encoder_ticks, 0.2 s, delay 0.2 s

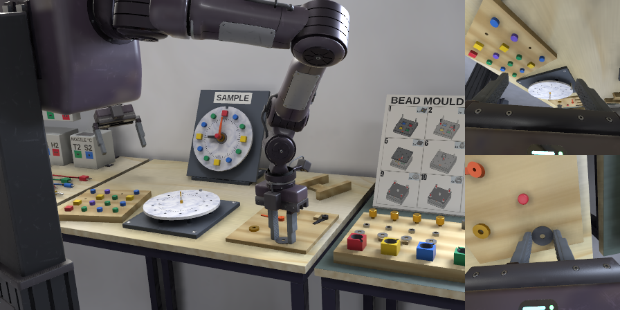R joints 75 48 -120 101 -51 -17 131, 377 -231 22, -1 0 -100, 15 -99 0, 34. L joints 91 78 -121 89 -62 34 -4, 369 378 144, -14 -53 -84, 97 -26 0, 110. Torso joints 886. Base. Camera -530 -1083 571, 65 71 -27, 73 -68 -7
2903,2591,680,3194,1471,1858,3539,34,3084,2930,670,3063,1343,2430,2005,110,886,0,0,2048

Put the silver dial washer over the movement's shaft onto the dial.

2954,2604,678,3256,1430,1856,3564,0,3085,2932,670,3064,1341,2430,2004,110,886,0,0,2048
